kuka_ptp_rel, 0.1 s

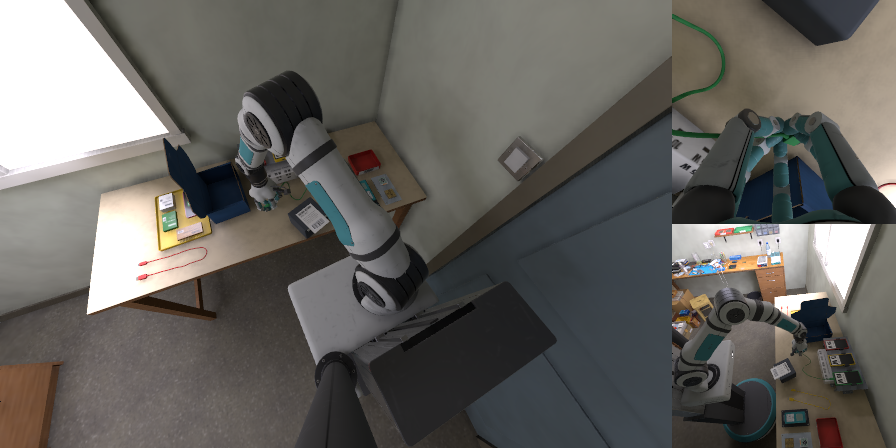R joints -19 45 99 0 36 -68, 576 179 900, 0 0 -100, 6 100 0, 15, tips 0 -12 144, 9 -2 142, 14 10 145, -14 11 145, -9 -2 143. Torso joints 766. Base. Camera 0 160 1693, 41 -21 -89, -44 -90 0

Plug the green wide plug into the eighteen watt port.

PTP_REL {A1 0.18, A2 -0.07, A3 0.17, A4 0.56, A5 -0.38, A6 -0.13}
GRIP(0.0)
